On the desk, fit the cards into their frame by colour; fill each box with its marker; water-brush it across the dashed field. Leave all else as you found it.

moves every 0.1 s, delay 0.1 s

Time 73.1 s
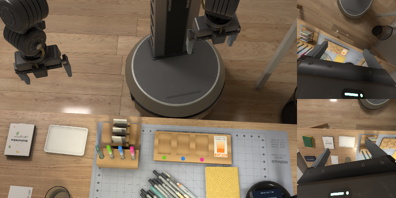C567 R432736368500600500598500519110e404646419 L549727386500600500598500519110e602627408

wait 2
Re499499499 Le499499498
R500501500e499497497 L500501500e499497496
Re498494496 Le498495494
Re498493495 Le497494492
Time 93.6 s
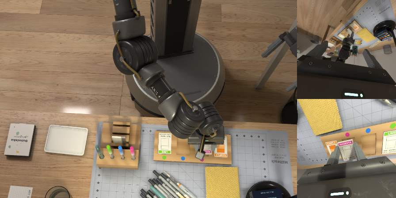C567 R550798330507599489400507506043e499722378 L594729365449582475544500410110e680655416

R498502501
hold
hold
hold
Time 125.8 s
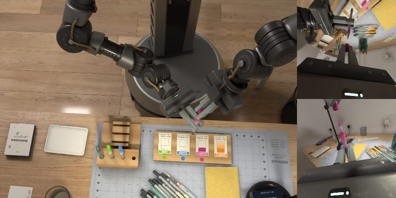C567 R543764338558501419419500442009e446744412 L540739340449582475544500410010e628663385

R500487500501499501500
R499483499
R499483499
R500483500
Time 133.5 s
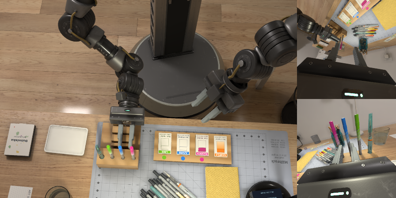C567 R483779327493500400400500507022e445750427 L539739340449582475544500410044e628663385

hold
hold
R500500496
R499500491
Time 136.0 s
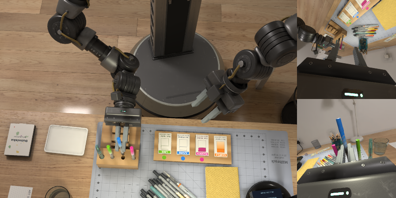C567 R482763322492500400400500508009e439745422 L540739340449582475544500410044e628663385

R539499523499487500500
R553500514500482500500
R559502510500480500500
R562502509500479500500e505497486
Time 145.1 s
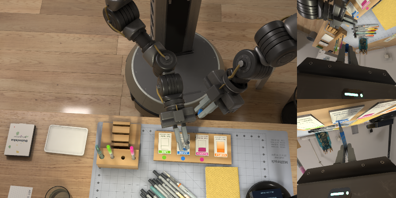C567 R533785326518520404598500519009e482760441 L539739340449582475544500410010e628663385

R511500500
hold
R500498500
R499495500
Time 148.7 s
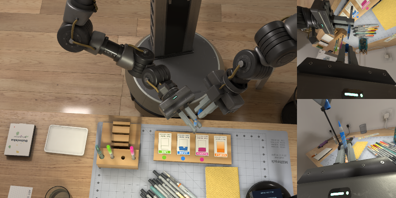C567 R542765337558501418418506443009e446745413 L539739340449582475544500410010e628663385

hold
hold
hold
R500494500500501500500
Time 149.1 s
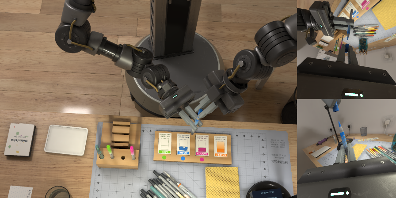C567 R542764337559501419419499441009e445744412 L539739340449582475544500410010e628663385

R501488500
R500483500
R500483500
R500483500
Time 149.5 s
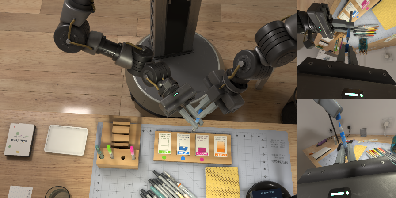C567 R542758337558501419419499442009e444743411 L540739340449582475544500410010e628663385

R500482500
R500482500
R500483501
R501486501
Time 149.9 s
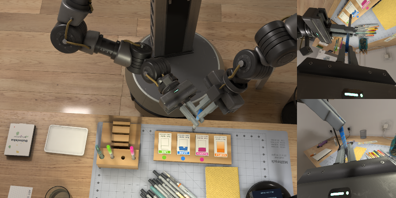C567 R542753337558502419419500442009e443741410 L539738340448582475544500410010e628663385

hold
R501496500 L501506500
R501502500
R501506500
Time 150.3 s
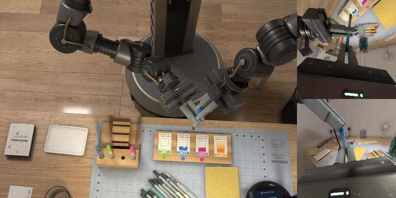C567 R542753337558502419419499442009e442741409 L539738340448582475544500410010e628662385

R501507500
hold
hold
hold
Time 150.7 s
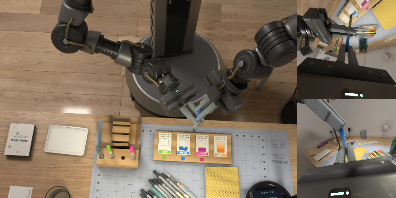C567 R542754337558500419419500442009e443742410 L540739340449582475544500410010e628663385

L500499500500500500534
hold
hold
hold
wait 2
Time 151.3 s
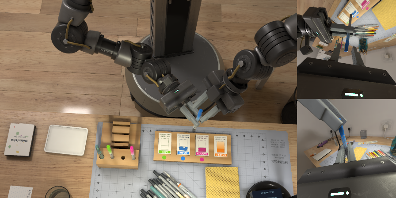C567 R542754337558501419419499442009e443742410 L540739340449582475544500410044e628663385

R500501500
R500507500
R499515500
R494522499500502500500e504505504
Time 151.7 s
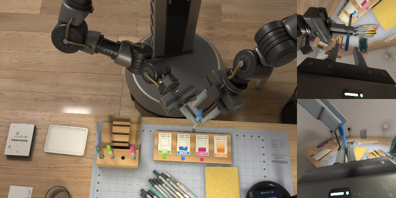C567 R542756337558501419419499442009e444742411 L540739340449582475544500410044e628663385

R485525498500505500500
R469517495500511500500
R453507493500517500500
R442499491500520500500
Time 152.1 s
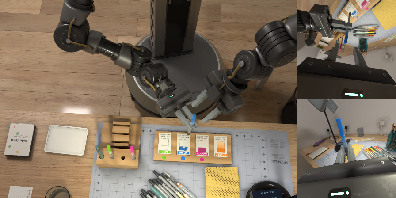C567 R534764336551501414414500449009e443745415 L540739340449582475544500410044e628663385

R438497491500521500500
R438496490500522500500
R437497490500523500500e493501514
R438496491500522500500e494501511
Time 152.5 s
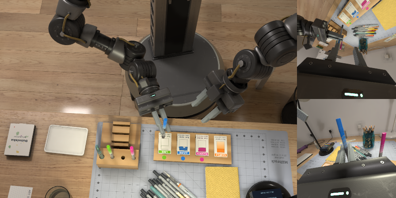C567 R514763333529501404404499471009e439745421 L539739340449582475544500410044e628663385

R438496492500522500500e495501509
R442497489500520499500
R451498484500517500500
R468498475500511500500
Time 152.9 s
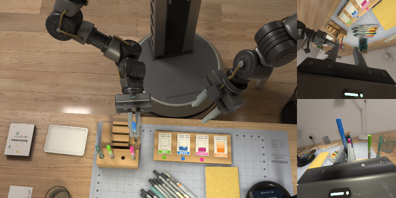C567 R490762330501501400400500499009e437745425 L540739340449582475544500410044e628663385

R484500470
R495504473
R499509483500500500500
R500513493
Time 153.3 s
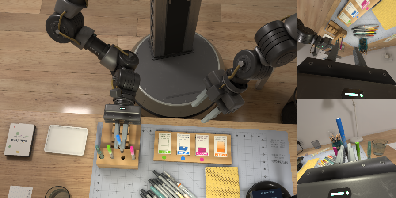C567 R481763319491501400400500509009e439745420 L540739340449582475544500410044e628663385

R500515498
R500514500
R501511500
hold
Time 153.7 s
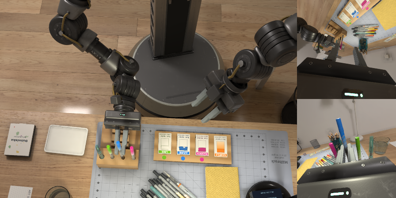C567 R481767318491501400400500509009e441746420 L540739340449582475544500410044e628663385

hold
hold
R500505501
R500511501
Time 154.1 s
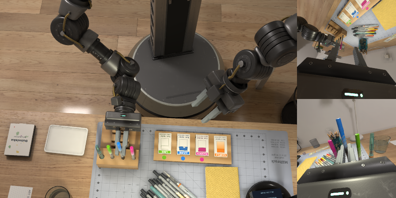C567 R481769318492501400400500508009e442746420 L540739340449582475544500410044e628663385

R500517500
R499519500
R499518500
R500516501
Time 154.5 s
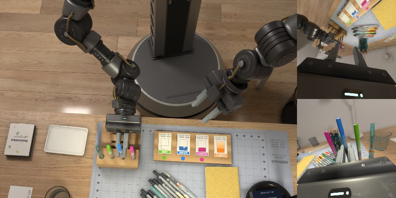C567 R481776318492501400400500508009e445748421 L540739340449582475544500410044e628663385

R500509500
R500504500
hold
hold
R500500501500500500513
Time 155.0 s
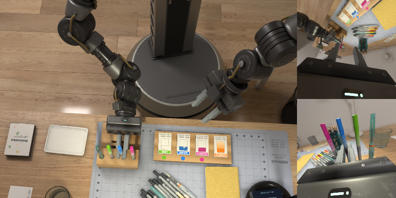C567 R481778318491501400400500509009e446749422 L540739340449582475544500410044e628663385

hold
hold
R500499500
R500499502
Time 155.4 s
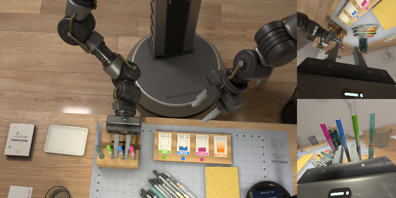C567 R481779319491501400400500509022e446749422 L540739340449582475544500410044e628663385

R501500507
R500500514
R497500520
R491500521
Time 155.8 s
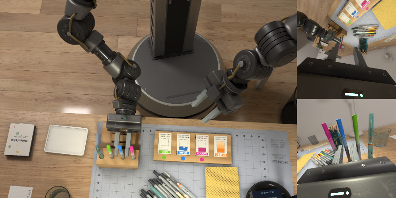C567 R481778322491501400400500509022e445749424 L540739340449582475544500410044e628663385

R483501517499500500500
R480500510e484494505
R482500506
R489500503
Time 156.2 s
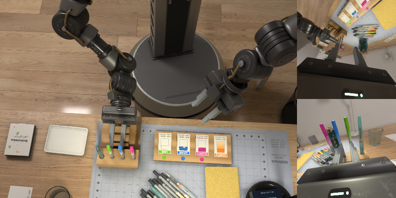C567 R476779328492500400400500508022e439747427 L540739340449582475544500410044e628663385

R495500501
hold
hold
R500500500
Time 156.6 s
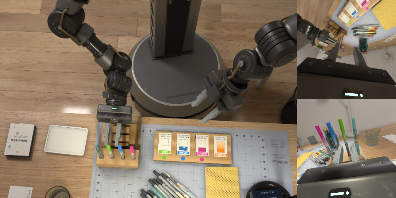C567 R474779328492500400400500508022e438747428 L540739340449582475544500410044e628663385

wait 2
R500500496
R499500491
R499499484
R499499480499501500500
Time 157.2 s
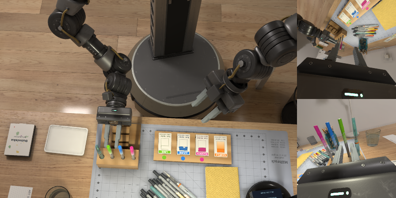C567 R473779325491500400400500509022e439747426 L540739340449582475544500410044e628663385

R499499482
R499500487
R500500493
hold
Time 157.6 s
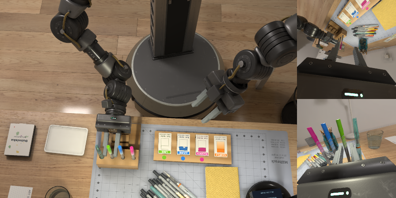C567 R473778320491499400400500509022e441747423 L540739340449582475544500410044e628663385

R500500500
hold
hold
R500500500500500501478
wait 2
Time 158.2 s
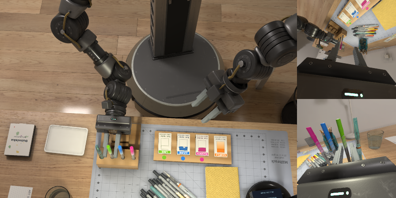C567 R473779319491499400400500509022e441747423 L540739340449582475544500410044e628663385

hold
hold
hold
R500496500
R500490501
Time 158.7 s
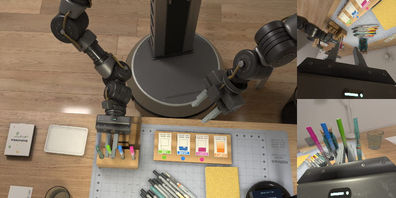C567 R473778319491499400400499509009e441747423 L540739340449582475544500410044e628663385

R500481501
R500471501
R500467502
R500467506
